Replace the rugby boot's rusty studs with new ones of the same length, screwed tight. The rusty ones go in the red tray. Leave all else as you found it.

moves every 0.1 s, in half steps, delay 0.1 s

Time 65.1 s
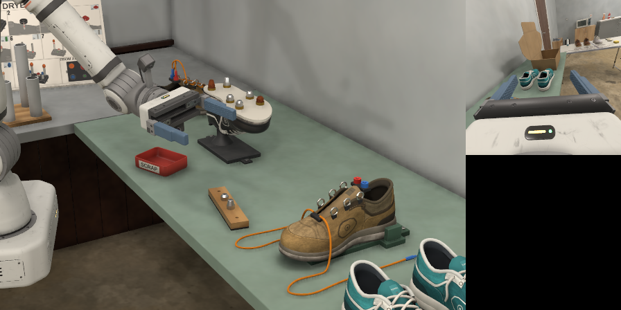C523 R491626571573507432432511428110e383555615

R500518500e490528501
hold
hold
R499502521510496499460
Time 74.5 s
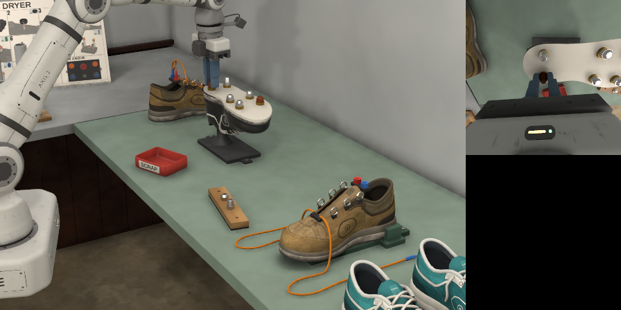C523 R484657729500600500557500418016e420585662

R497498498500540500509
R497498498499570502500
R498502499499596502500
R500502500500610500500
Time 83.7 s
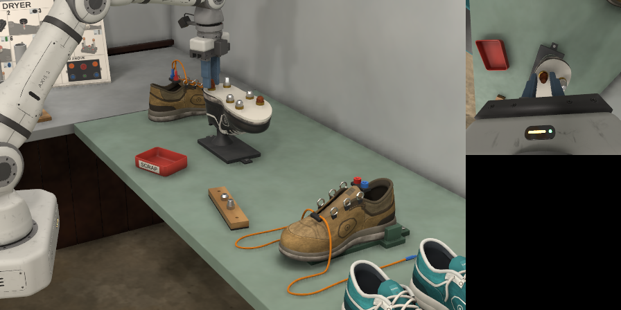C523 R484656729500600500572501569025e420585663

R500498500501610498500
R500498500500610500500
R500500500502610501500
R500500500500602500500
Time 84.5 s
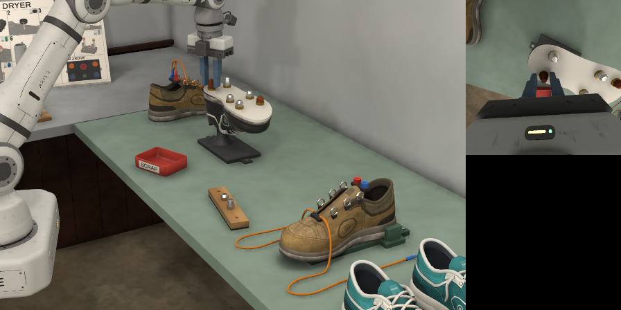C523 R484656729500600500584500445025e420585662

R500500500
R500500500500496500475
R500500500500484500500
R500500500500464500500
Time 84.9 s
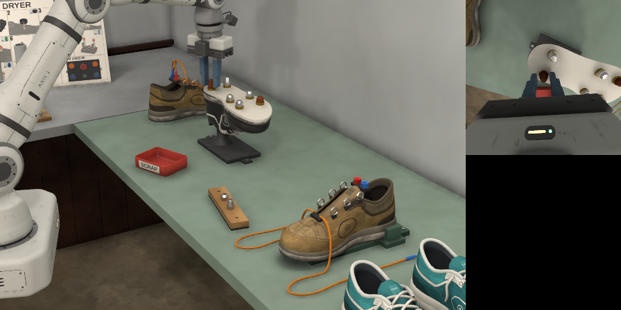C523 R484656729500600500585500447025e420585662

R500498500500432500500
R499498502500404500500
R499498502500392500500
R497498501500388500500
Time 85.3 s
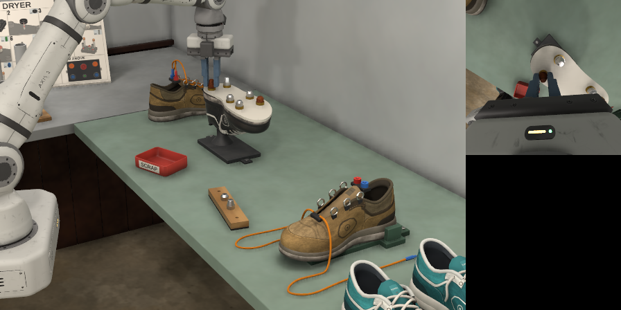C523 R484656729500600500599500490016e420585662

R496498502500388500500
R496496502500388500500
R496494502500388500500
R494494501500388500500
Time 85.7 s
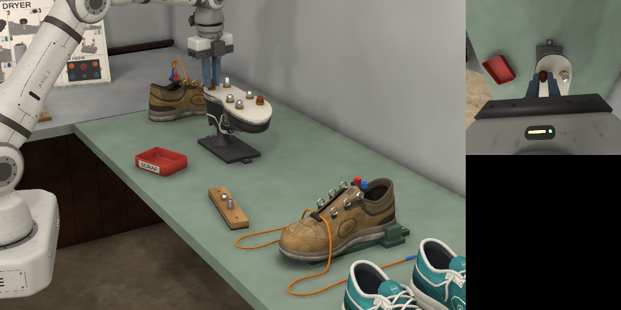C523 R484656729500600500574500567016e420585662

R496494500500388500500
R496494500500388500500
R496494500499388502500
R496494500499388502500
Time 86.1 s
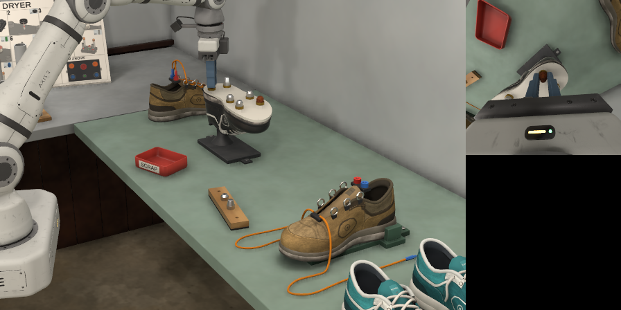C523 R484656729500600500490500599016e420585662

R496494500500388500500
R496494500500388500500
R496492500499388502500
R497492498500388500500
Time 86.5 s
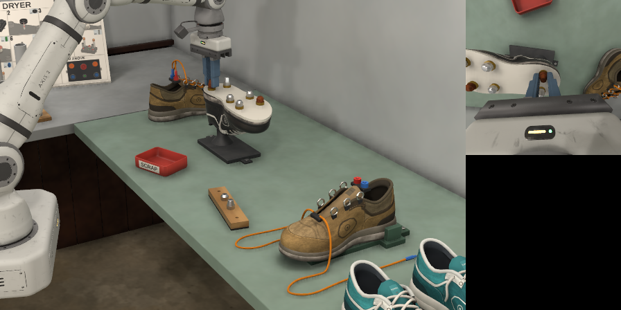C523 R484656729500600500419500559016e420585662

R497492498500388500500
R497492498498388499500
R497492498498388499500
R498492496500388500500
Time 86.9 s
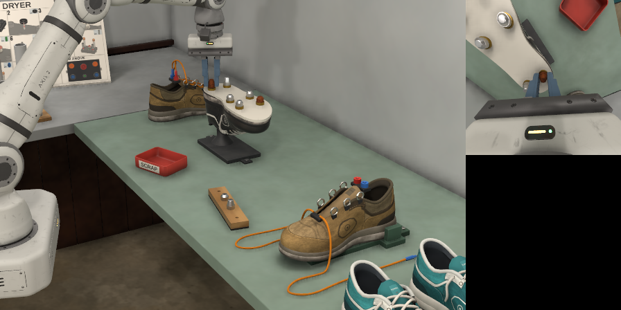C523 R484656729500600500402500480016e420585662

R498492496500388500500
R499492497498390499500
R499492497498390499500
R499492497500388500500
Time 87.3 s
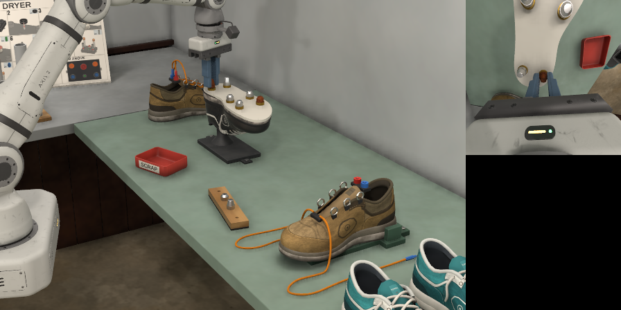C523 R484656729500600500441500420016e420585662

R498492499500388500500
R500492500501390498500
R500492500501400498500
R500492500500416500500
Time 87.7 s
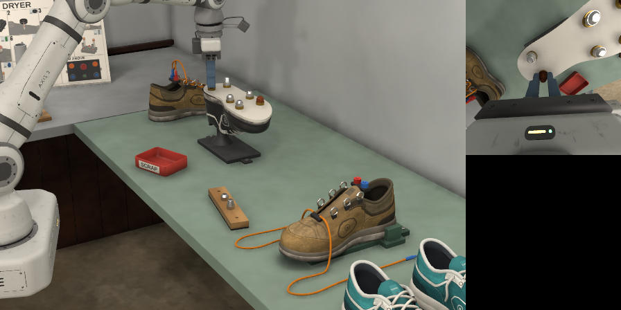C523 R484656729500600500529500404016e420585662

R500492500500448500500
hold
hold
hold
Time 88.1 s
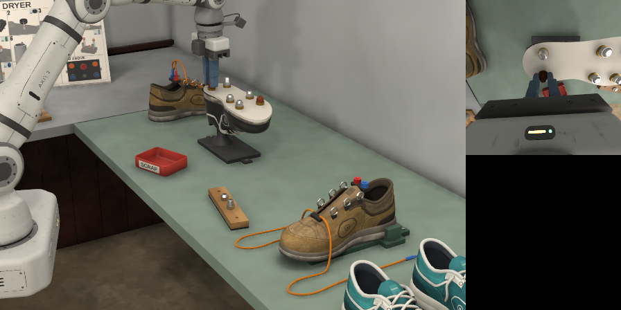C523 R484656729499600500557500418016e420585662

R499496502501518498510
R499498502501538498509
R499498502500570500500
R499498502500598500500
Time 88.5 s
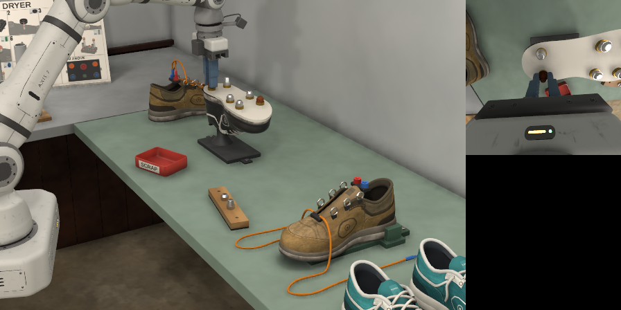C523 R484656729500600500546500411016e420585662

R498502499500610500500
R499502497500610500500
R500500500500610500500
R500500500500612500500
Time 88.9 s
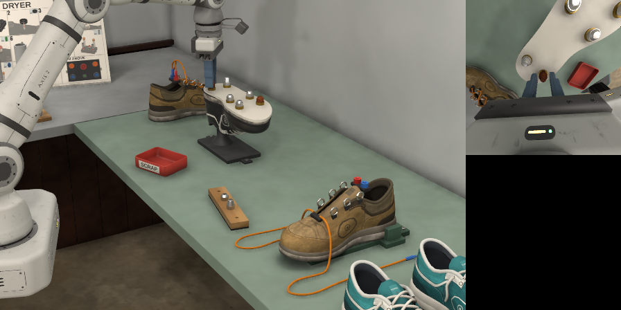C523 R484656729500600500461500408025e420585662

R500500500500612500500
R500498500500612500500
R500500500500610500500
R498500499500610500500
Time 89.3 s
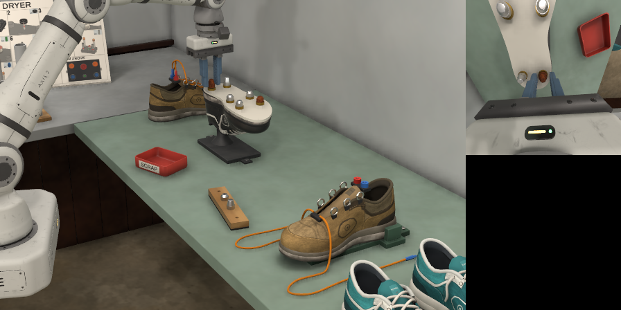C523 R484656729500600500409500458025e420585662

R498500499500612500500
R500498500500612500500
R500500500500612500500
R500500500500610500500
